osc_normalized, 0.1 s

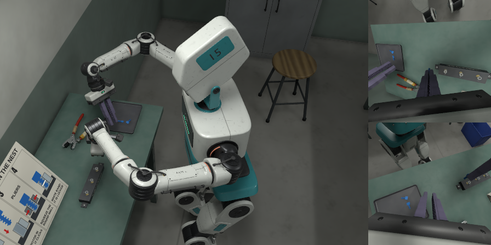R 436 -231 103, -23 38 -90, 80 60 6, 16. L 493 -67 111, 2 -34 -94, 18 93 -33, 2. Base. Camera 372 962 1403, -14 -65 -75, -98 20 2

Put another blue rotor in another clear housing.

[-0.019, -0.071, -0.032, -0.076, -0.087, 0.105, 0.75, 0.048, 0.041, -0.014, 0.105, -0.001, -0.061, 1.00, 0.000, 0.000, 0.000]
